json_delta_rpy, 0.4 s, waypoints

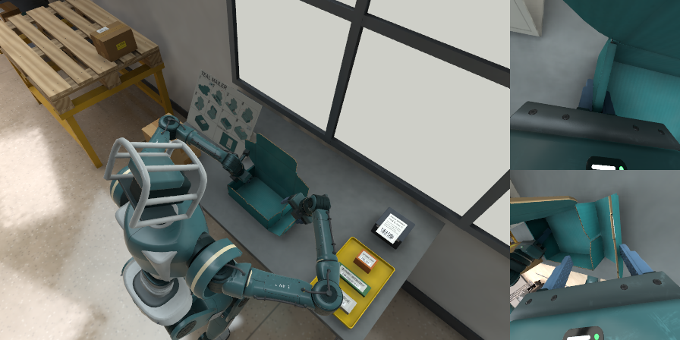R 445 -185 124, 2 51 -86, 0 -86 -51, 87. L 482 112 21, 39 0 -92, -2 -100 0, 9. Base. Camera -117 -547 1234, 43 43 -79, 70 -71 -1

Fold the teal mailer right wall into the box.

{"right": {"position": {"x": 0.9, "y": 75.6, "z": 14.4}, "rotation": {"roll": -9.0, "pitch": 0.2, "yaw": 0.0}, "grip": 0.64}, "left": {"position": {"x": 0.2, "y": 0.3, "z": -2.2}, "rotation": {"roll": -0.1, "pitch": -0.8, "yaw": 0.2}, "grip": 0.00}, "base": {"forward": 0.3, "left": 0.2, "turn_left": 0.0}}
